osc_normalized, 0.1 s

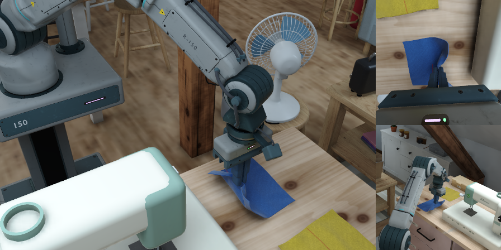R 624 286 817, 0 1 -100, 3 -100 -1, 3. Camera 1074 -101 1428, -67 39 -62, 51 86 -1

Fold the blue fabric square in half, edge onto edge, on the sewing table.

[-0.005, 0.083, -0.025, 0.000, 0.000, 0.000, 0.94]
